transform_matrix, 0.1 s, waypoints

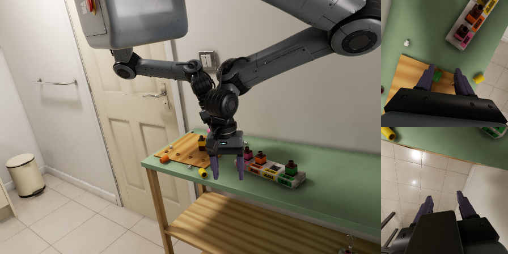R 150 -120 123, 0 0 -100, 71 -71 0, 60. L 321 157 102, 15 -22 -97, -83 -56 0, 48. Base. Camera -231 -683 538, 42 83 -36, 86 -50 -14
right matrix: 0.707 0.707 -0.002 0.150 0.707 -0.707 0.003 -0.120 0.000 -0.003 -1.000 0.123; gripper: 0.060
left matrix: 0.541 -0.828 0.146 0.321 -0.799 -0.561 -0.217 0.157 0.262 0.001 -0.965 0.102; gripper: 0.048
base: 0.000 0.000 0.000

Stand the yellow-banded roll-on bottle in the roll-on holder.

right matrix: 0.707 0.707 -0.002 0.151 0.707 -0.707 0.002 -0.120 0.000 -0.003 -1.000 0.123
left matrix: 0.648 -0.742 0.175 0.299 -0.716 -0.671 -0.194 0.251 0.261 0.001 -0.965 0.105
